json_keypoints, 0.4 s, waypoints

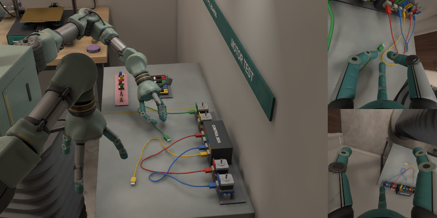R 381 -243 296, 0 0 -100, 0 100 0, 142, tips 0 -82 147, 71 41 147, -71 41 147. L 466 297 60, 46 -63 -63, 37 -51 78, 26, tips 0 21 146, 18 -10 147, -18 -11 147. Base. Camera 650 -931 914, -11 83 -55, 99 13 -1
{"right": {"points": [381.7, -243.4, 416.1, 381.3, -324.4, 296.0, 381.4, -162.3, 296.1], "thumb": [0.0, -81.8, 146.7], "index": [70.7, 40.8, 146.7], "middle": [-70.7, 40.8, 146.7]}, "left": {"points": [411.3, 372.3, 134.8, 474.8, 285.2, 77.3, 458.0, 308.3, 41.8], "thumb": [0.0, 20.6, 146.5], "index": [18.1, -10.3, 146.6], "middle": [-17.9, -10.8, 146.6]}, "base": [0.0, 0.0, 0.000]}

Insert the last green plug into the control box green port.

{"right": {"points": [381.4, -243.3, 416.2, 381.0, -324.2, 296.2, 381.1, -162.1, 296.3]}, "left": {"points": [437.5, 333.7, 105.1, 499.9, 247.2, 45.6, 482.7, 270.9, 10.6], "thumb": [0.0, 19.9, 145.9], "index": [18.3, -10.2, 146.7], "middle": [-17.9, -10.9, 146.6]}}
